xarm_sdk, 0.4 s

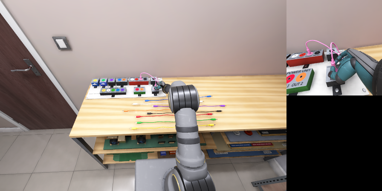R 657 43 53, 34 69 -64, 90 -45 0, 1, tips 15 31 90, 15 51 91, 6 37 56. Base. Camera 20 156 645, 68 -3 -73, -4 -100 0
arm.set_servo_cartesian([656.9, 43.1, 53.4, 180.0, -50.3, 63.6])
arm.set_gripper_position(10)
arm.move_thumb(14.8, 30.8, 89.8)
arm.move_index(15.0, 51.3, 91.1)
arm.move_middle(5.6, 37.4, 55.6)
base.move(0.0, 0.0, 0.0)

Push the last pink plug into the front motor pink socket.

arm.set_servo_cartesian([657.5, 43.1, 41.3, 179.9, -50.3, 63.6])
arm.set_gripper_position(5)
arm.move_thumb(14.1, 32.9, 88.8)
arm.move_index(15.1, 49.3, 90.2)
arm.move_middle(5.6, 37.4, 55.3)
base.move(0.0, 0.1, 0.0)
